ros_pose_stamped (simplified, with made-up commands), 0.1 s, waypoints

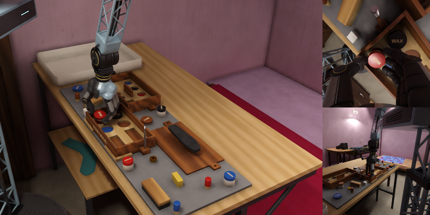R 385 243 71, -17 11 -98, 98 -4 -18, 47, tips 0 -35 176, 30 27 178, 0 35 179, -30 30 178. Camera 889 -1025 891, -16 85 -51, 98 20 2
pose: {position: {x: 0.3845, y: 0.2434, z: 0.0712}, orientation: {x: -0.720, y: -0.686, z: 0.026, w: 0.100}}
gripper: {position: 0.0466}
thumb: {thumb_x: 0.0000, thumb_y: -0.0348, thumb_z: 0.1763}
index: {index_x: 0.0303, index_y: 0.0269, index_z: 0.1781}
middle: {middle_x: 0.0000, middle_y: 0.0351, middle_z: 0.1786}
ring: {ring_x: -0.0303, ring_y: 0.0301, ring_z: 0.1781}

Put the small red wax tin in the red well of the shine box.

pose: {position: {x: 0.3846, y: 0.2433, z: 0.0713}, orientation: {x: -0.720, y: -0.686, z: 0.026, w: 0.100}}
gripper: {position: 0.0316}
thumb: {thumb_x: 0.0000, thumb_y: -0.0316, thumb_z: 0.1759}
index: {index_x: 0.0303, index_y: 0.0221, index_z: 0.1780}
middle: {middle_x: 0.0000, middle_y: 0.0301, middle_z: 0.1776}
ring: {ring_x: -0.0303, ring_y: 0.0309, ring_z: 0.1781}
